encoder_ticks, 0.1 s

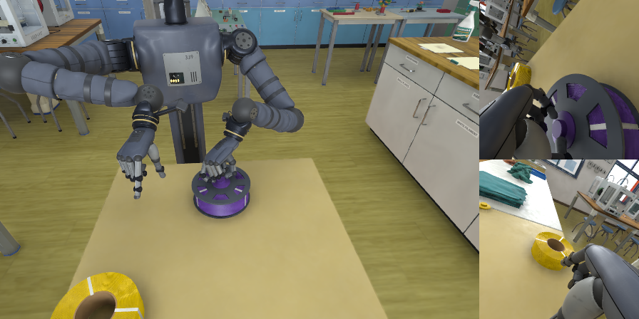R joints 103 37 -107 121 42 -90 123, 561 -140 153, 33 6 -94, 82 -51 26, 70, tips 15 -12 123, 16 102 125, 6 43 74, -10 40 66, -21 39 59. L joints 40 28 -43 116 50 -79 -25, 504 50 64, 34 8 -94, -23 97 0, 16, tips 16 -25 105, 17 -68 106, 6 -45 63, -10 -43 56, -22 -42 51. Torso joints 621. Base. Camera 1108 -56 621, -76 21 -61, 25 97 1
3217,2467,826,3419,2524,1023,3445,70,15,-12,123,16,102,125,6,43,74,-10,40,66,-21,39,59,2509,2364,1564,3366,2612,1148,1762,16,16,-25,105,17,-68,106,6,-45,63,-10,-43,56,-22,-42,51,621,0,0,2048

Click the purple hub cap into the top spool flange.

3216,2467,825,3419,2522,1023,3445,70,15,-12,123,16,105,123,6,43,74,-10,40,66,-22,40,59,2516,2363,1566,3368,2616,1140,1766,25,16,-18,106,16,-75,107,6,-43,69,-10,-42,60,-22,-40,54,622,0,0,2048
